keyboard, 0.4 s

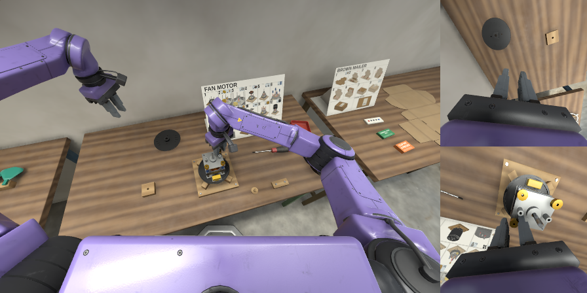R -3 542 331, 0 100 0, -76 0 -65, 23. L -375 407 415, 1 100 0, -26 0 -97, 23. Base. Head 0 57. Camera 713, 0 84 54, 100 0 0

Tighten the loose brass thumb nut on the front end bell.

R> r7 w1 q42
